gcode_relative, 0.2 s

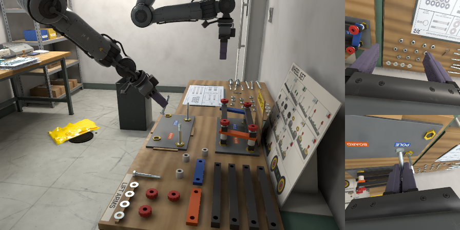R 73 -18 905, 58 33 -75, -41 91 8, 9. L 292 261 1049, 0 0 -100, 0 100 0, 94. Base. Camera 298 -998 1267, -17 91 -38, 98 19 -1

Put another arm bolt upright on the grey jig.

T1 G91 G1 X-5.2 Y33.8 Z-14.3 A1.8 B-7.8 C1.6 S0.0
